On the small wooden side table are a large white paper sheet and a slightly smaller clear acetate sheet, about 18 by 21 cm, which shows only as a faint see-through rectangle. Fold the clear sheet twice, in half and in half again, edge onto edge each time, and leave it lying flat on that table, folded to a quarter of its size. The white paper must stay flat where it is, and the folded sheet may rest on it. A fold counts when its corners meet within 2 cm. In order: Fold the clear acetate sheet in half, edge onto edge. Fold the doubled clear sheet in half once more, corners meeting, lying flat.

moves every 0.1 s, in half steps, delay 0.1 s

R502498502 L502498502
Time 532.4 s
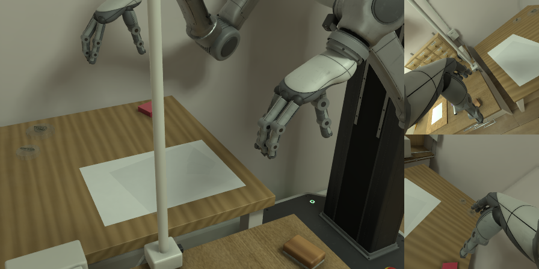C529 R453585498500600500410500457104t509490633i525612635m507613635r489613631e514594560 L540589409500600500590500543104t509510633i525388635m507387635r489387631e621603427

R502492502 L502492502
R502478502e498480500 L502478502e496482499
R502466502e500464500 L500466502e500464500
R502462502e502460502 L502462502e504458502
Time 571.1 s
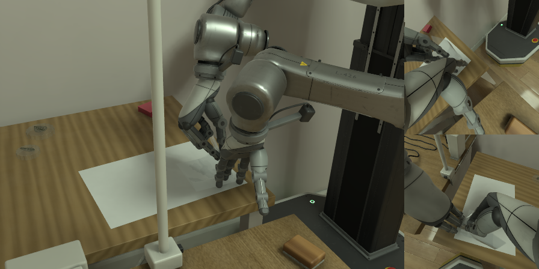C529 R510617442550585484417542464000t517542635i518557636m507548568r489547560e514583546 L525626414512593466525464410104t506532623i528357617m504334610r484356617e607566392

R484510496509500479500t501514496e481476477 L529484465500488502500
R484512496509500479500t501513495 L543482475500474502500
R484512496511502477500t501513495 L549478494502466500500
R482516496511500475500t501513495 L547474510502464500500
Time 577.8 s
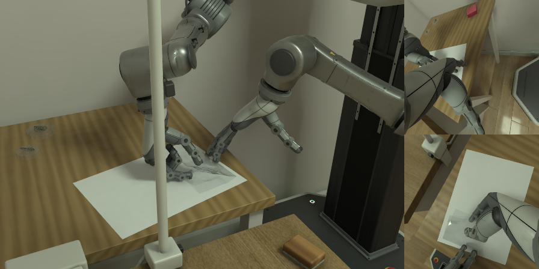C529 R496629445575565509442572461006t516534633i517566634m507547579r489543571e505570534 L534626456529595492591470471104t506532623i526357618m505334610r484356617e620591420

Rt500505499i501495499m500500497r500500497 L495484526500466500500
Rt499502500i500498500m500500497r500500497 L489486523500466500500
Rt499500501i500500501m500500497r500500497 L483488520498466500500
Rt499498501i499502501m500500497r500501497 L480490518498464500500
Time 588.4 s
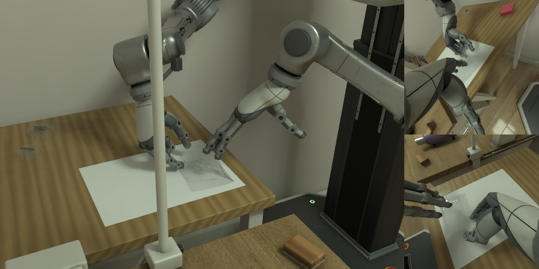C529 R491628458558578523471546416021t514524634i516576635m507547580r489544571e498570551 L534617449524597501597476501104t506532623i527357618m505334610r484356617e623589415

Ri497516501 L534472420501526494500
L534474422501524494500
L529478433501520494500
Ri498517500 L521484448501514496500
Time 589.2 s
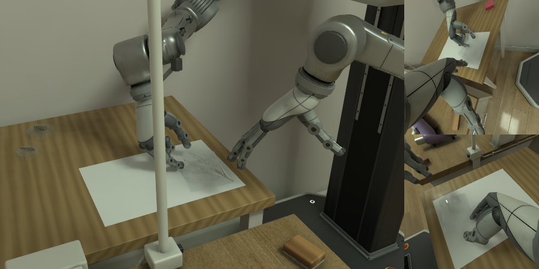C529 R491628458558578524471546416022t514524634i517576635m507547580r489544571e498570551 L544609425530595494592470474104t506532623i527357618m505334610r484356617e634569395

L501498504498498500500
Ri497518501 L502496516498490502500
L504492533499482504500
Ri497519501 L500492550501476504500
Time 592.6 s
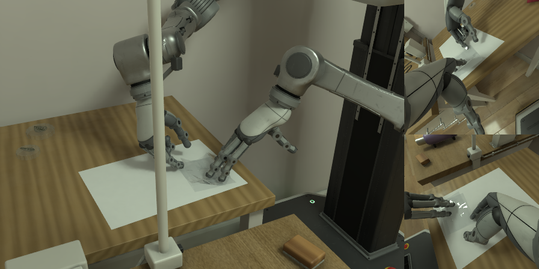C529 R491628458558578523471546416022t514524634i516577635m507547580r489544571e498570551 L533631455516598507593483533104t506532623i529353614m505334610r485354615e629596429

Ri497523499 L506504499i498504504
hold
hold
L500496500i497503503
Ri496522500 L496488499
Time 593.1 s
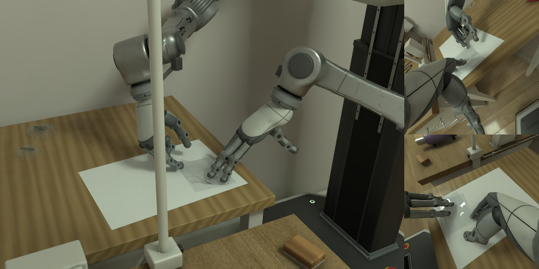C529 R491628458558578524471546416023t514524634i516578635m507547580r489544571e498570551 L533631455516598508593483533104t506532623i530353613m505334610r485355616e630596429

L494478497i498503503
L493470495500502498500
Ri496522501 L500462484501516496500
L510460471501528494500
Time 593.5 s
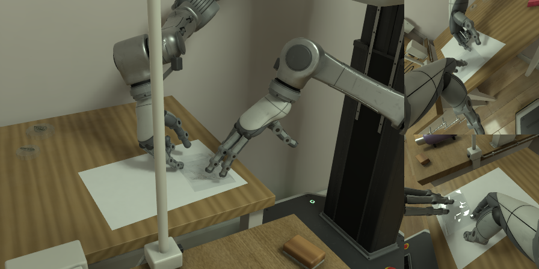C529 R491628458558578524471546416023t514524634i516578635m507547580r489544571e498570551 L532626454517598508593481531104t506532623i528356617m505334610r484356617e627595428

L517460458501534492500e498456423
Ri497521500 L521460448501536492500
L524460441501536492500
L529462433501536492500
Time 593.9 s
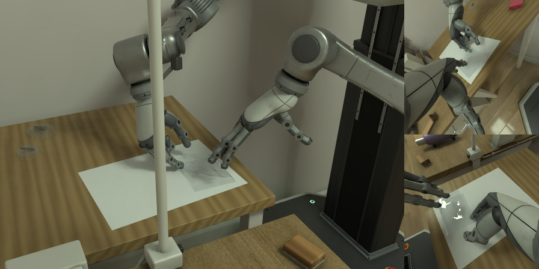C529 R491628458558578523471546416022t514524634i516578636m507547580r489544571e498570551 L536618444524597502597476507104t506532623i528356617m505334610r484356617e627587414

Ri497522499 L532464423501536492500
L533466417501534492500
L529472427501528494500
L523480442501520496500
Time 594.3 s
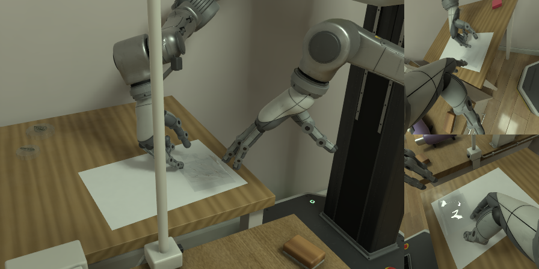C529 R491628458558578523471546416022t514524634i516578635m507547580r489544571e498570551 L542611430528596497594471484104t506532623i528356617m505334610r484356617e633572397

L514488468498510498500
hold
L500498500500500498500
hold
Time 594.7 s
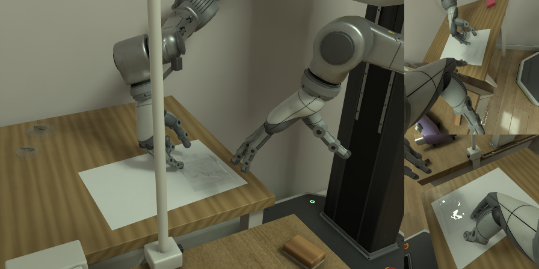C529 R491628458558578523471546416023t514524634i516578635m507547580r489544571e498570551 L546608422530595494592470475104t506532623i528356617m505334610r484356617e636564392

L500500502
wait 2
L500500502
L498500502
hold
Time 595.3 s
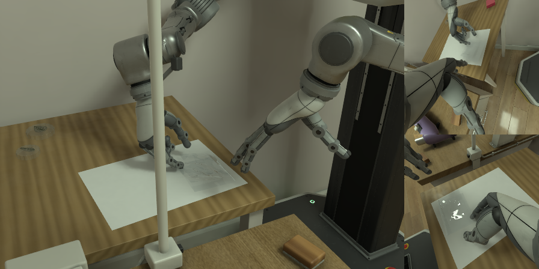C529 R491628458558578524471546416023t514524634i516578635m507547580r489544571e498570551 L546609422530595494592469475104t506532623i528356617m505334610r484356617e636564392

L500500502
hold
hold
L500498516500492502500
L500500532500482502500
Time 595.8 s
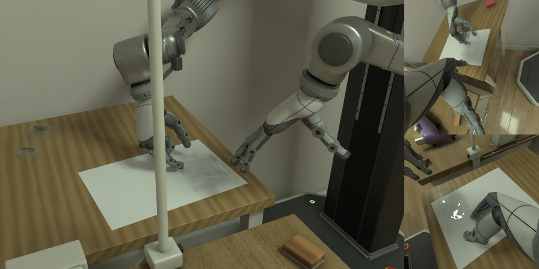C529 R491628458558578524471546416023t514524634i516578635m507547580r489544571e498570551 L546609422530595494592469476104t506532623i528356617m505334610r484356617e636564392

L496502550502472502500
L488504563502466502500
L479510572502464502500
L471516571502464502500
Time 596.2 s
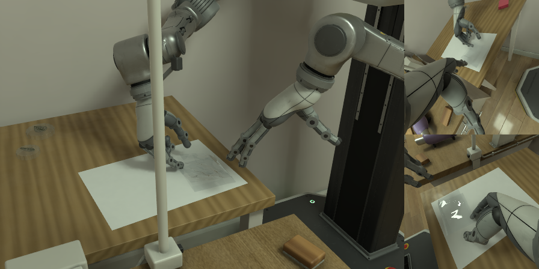C529 R491628458558578524471546416023t514524634i516578635m507547580r489544571e498570551 L544610433529596502596471496104t506532623i528356617m505334610r484356617e634573398

L465520570503464504500
Ri496521501 L463524570503464504500
L461528566502464502500
L460534557502466502500
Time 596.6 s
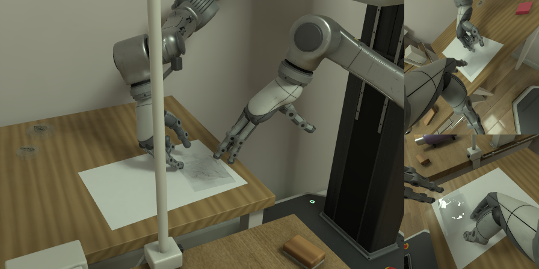C529 R491628458558578523471546416022t514524634i516578636m507547580r489544571e498570551 L536614448525596511594473522104t506532623i528356617m505334610r484356617e625586412

L462548546502472502500
Ri497521499 L468558532502480502500
L480550516
L492536503500498502500
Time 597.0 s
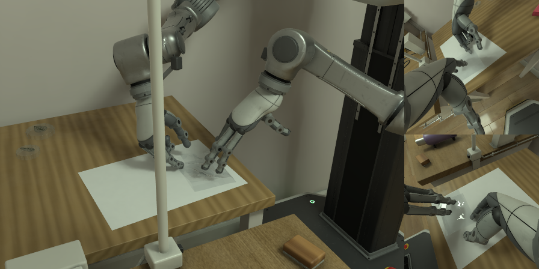C529 R491628458558578523471546416022t514524634i516578636m507547580r489544571e498570551 L529623457521596517589474538104t506532623i528356617m505334610r484356617e619594426

L500526498
L506520501
L510510501
L514506502
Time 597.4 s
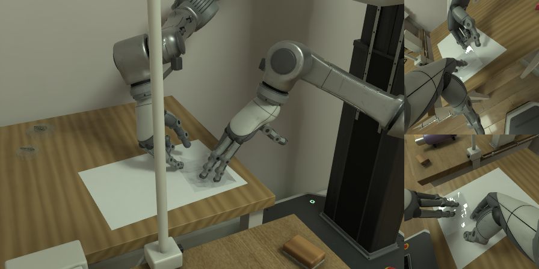C529 R491628458558578523471546416023t514524634i516578636m507547580r489544571e498570551 L528630457520597517589475539104t506532623i528356617m505334610r484355616e621595428

L516504502
L518504502
L520502503
L520502501
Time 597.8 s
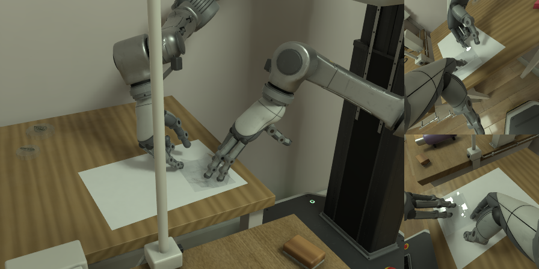C529 R491628458558578523471546416023t514524634i516578635m507547580r489544571e498570551 L531630458519597516589476539104t506532623i529355615m505334610r485354615e624595428

hold
hold
hold
L500496500
L496488501
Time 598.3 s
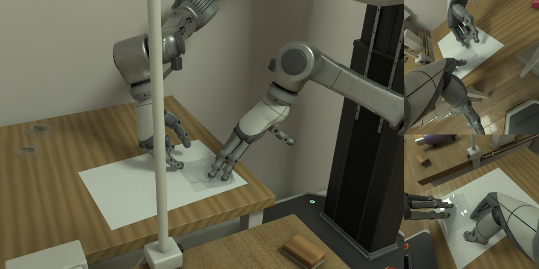C529 R491628458558578523471546416023t514524634i516578635m507547580r489544571e498570551 L533630458519597516589476539104t506532623i530354615m505334610r486354615e626595428

L490478501
L488470497500502498500i499501501
L500468488498514498500
Ri496520500 L509468477498526498500
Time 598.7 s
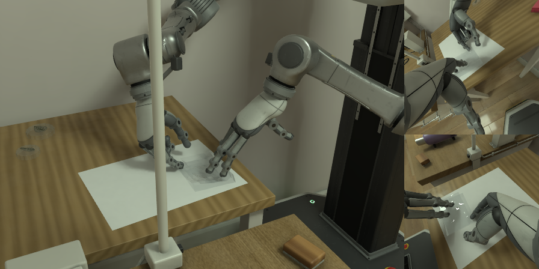C529 R491628458558578523471546416023t514524634i516578635m507547580r489544571e498570551 L531626458520597517589475538104t506532623i528356617m505334610r484356617e622595427

L516470468499532496500
L519470460499534496500
L520470454498532498500
L522472450498532498500
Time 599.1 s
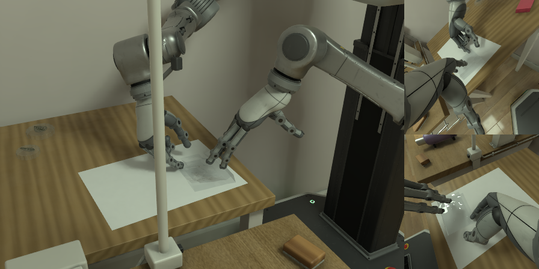C529 R491628458558578523471546416023t514524634i516578635m507547580r489544571e498570551 L534619451525596510595473518104t506532623i528356617m505334610r484356617e623589416

L525474443499532496500
L526474437499532496500
L527474433498532498500
Ri497520500 L529474431498532498500
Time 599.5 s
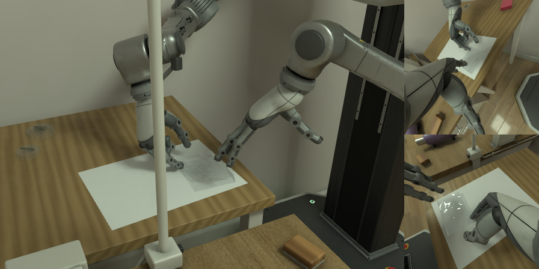C529 R491628458558578523471546416022t514524634i516578635m507547580r489544571e498570551 L540614438529596502596471496104t506532623i528356617m505334610r484356617e628578403

L526478435498528498500
L521484448498520498500
L512490471498510498500
hold
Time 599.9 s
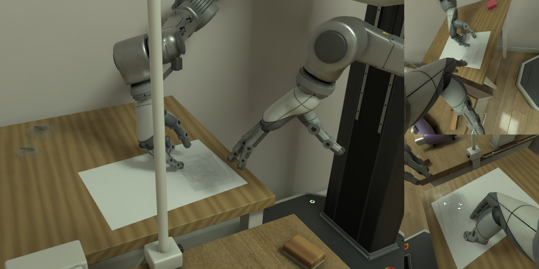C529 R491628458558578523471546416022t514524634i516578635m507547580r489544571e498570551 L545609425529595495592470476104t506532623i528356617m505334610r484356617e635565392

hold
hold
R500500502
R498494502
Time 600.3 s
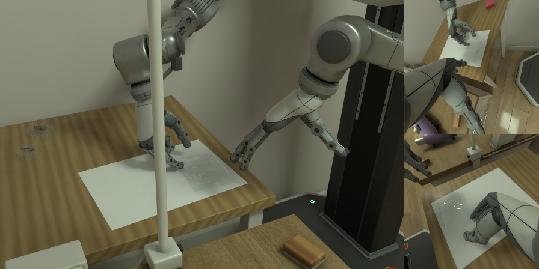C529 R491628458558578523471546416022t514524634i516578635m507547580r489544571e498570551 L545609423530595494592470475104t506532623i528356617m505334610r484356617e635564391

R488490497
R475484491
R460466479i499509499
R449448469i500501500
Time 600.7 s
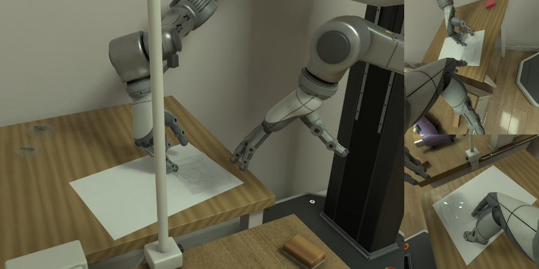C529 R489626457558578524471547416030t514524634i514593636m507547580r489544571e497568549 L545609423530595494592469475104t506532623i528356617m505334610r484356617e635564391

R452434464i502486500
R460432463i502483500
R472438466i502486500
R479450475
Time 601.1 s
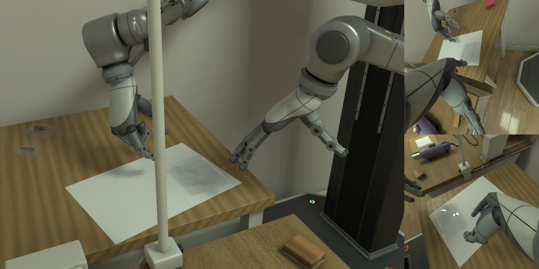C529 R479614449558578524471547417026t514524634i515584636m507547580r489544571e492558539 L545609423530595494592469475104t506532623i528356617m505334610r484356617e635564391

R489472489
hold
hold
hold
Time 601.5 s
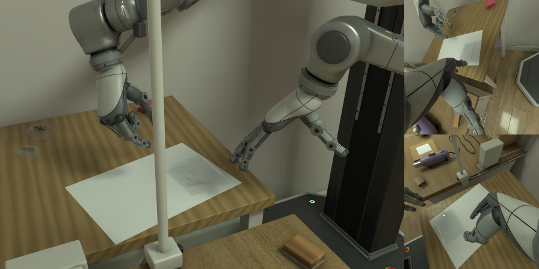C529 R476607445558578524471547417023t514524634i516578636m507547580r489544571e491553534 L545609423530595494592469475104t506532623i528356617m505334610r484356617e635564391

L500500514500492500500
L496502530500482500500
L488504545500474502500
L481506554500470502500
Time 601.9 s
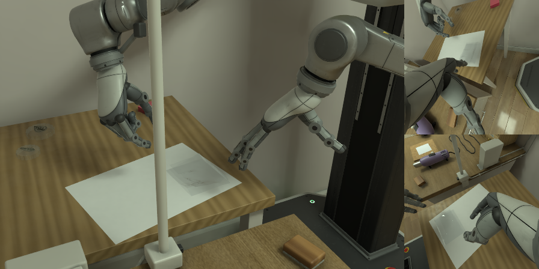C529 R476607445558578524471547417023t514524634i516578636m507547580r489544571e491553535 L545609426530595496593469481104t506532623i528356617m505334610r484356617e635566393

L474510559502466502500
L470512559502466502500
L467514556500466502500
L463516554500466502500
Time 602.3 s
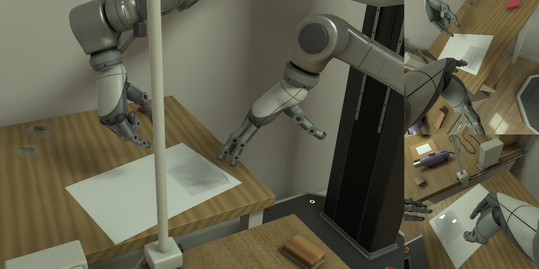C529 R476607445558578524471547417023t514524634i516578636m507547580r489544571e491553535 L539612439529596505595471507104t506532623i528356617m505334610r484356617e628578403

L459520551502466502500
L459524549502466502500
R502498502 L460526543500466502500
L463528540500468502500
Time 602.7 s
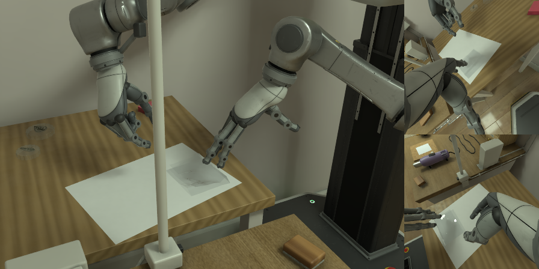C529 R476607445558578524471547417023t514524634i516578636m507547580r489544571e491553534 L531616449526596513592472528104t506532623i528356617m505334610r484356617e618588415

L465534534500472502500
L471540525500476502500
L484540514500486502500
R503500504 L495534505
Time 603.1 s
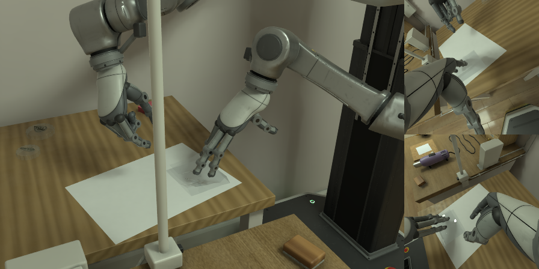C529 R476607445558578524471547417023t514524634i516578636m507547580r489544571e491553534 L522625456522596518583472549104t506532623i528356617m505334610r484356617e612594427

R511510511 L502524502
R518524520 L506516503e507498495
R525536529 L510508501500506502500
R532544536 L514504498500512500500
